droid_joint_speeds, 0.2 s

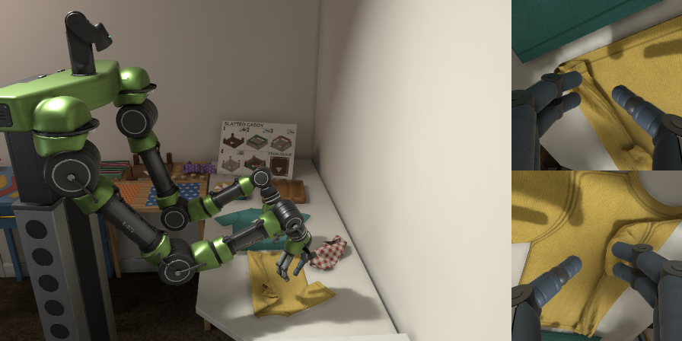R joints -22 29 82 15 -82 164, 606 25 91, -17 -2 -99, -73 -66 14, 29, tips 0 -24 146, 12 23 147, -12 23 147. L joints 7 10 110 17 -93 159, 521 245 86, -18 -2 -98, 92 -35 -16, 30, tips 0 24 146, 12 -23 147, -12 -23 147. Torso joints 581. Base. Camera 594 -1108 914, -8 92 -38, 100 9 0

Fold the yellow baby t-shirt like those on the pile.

[-0.01, -0.20, 0.27, 0.04, 0.09, 0.00, 0.73, 0.000, -0.015, 0.000, 0.000, 0.012, 0.000, 0.000, 0.014, 0.000, 0.01, 0.04, -0.05, -0.01, 0.06, 0.02, 0.76, 0.000, 0.000, 0.000, 0.000, 0.000, 0.000, 0.000, 0.000, 0.000, 0.000, 0.000, 0.000, 0.00]
